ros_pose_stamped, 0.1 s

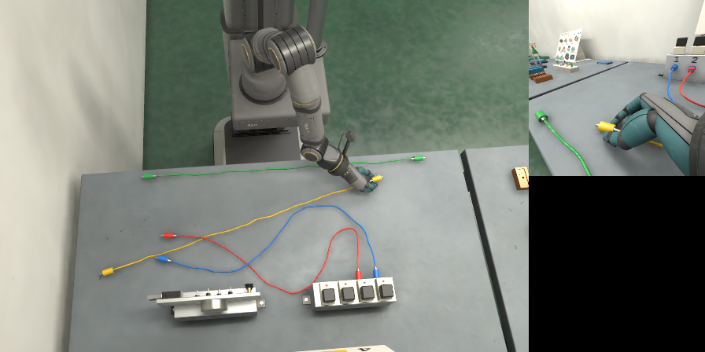R 374 288 11, -21 71 -67, 96 28 0, 5, tips 13 27 104, 13 52 105, 6 36 63. Base. Camera 853 -57 1282, -37 3 -93, 7 100 0
pose: {position: {x: 0.3743, y: 0.2881, z: 0.0109}, orientation: {x: -0.548, y: -0.730, z: -0.244, w: 0.327}}
gripper: {position: 0.0049}
thumb: {thumb_x: 0.0133, thumb_y: 0.0268, thumb_z: 0.1044}
index: {index_x: 0.0130, index_y: 0.0522, index_z: 0.1055}
middle: {middle_x: 0.0056, middle_y: 0.0363, middle_z: 0.0625}
base: {forward: 0.0000, left: 0.0000, turn_left: 0.000}

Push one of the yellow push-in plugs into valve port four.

pose: {position: {x: 0.3734, y: 0.2881, z: 0.0184}, orientation: {x: -0.548, y: -0.730, z: -0.243, w: 0.327}}
gripper: {position: 0.0006}
thumb: {thumb_x: 0.0133, thumb_y: 0.0318, thumb_z: 0.1024}
index: {index_x: 0.0140, index_y: 0.0462, index_z: 0.1035}
middle: {middle_x: 0.0056, middle_y: 0.0363, middle_z: 0.0615}
base: {forward: -0.0001, left: -0.0002, turn_left: 0.000}
